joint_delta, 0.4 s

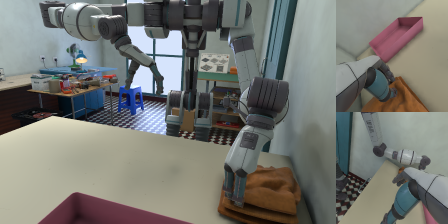R joints 96 71 -98 137 91 -47 -18, 411 -146 1061, 0 0 -100, 18 98 0, 119, tips 21 -14 152, 30 130 153, 5 130 154. L joints 38 13 -9 91 22 -88 -9, 739 203 887, -14 5 -99, -93 35 15, 18, tips 21 -38 153, 30 -77 154, 6 -77 154. Torso joints 553. Base. Camera 1242 114 1245, -93 -18 -31, -20 98 3

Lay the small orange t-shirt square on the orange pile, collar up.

Rt500500500i500500501m500500500 L496501501504501500500487t500493500i500507500m500507500 B500500500
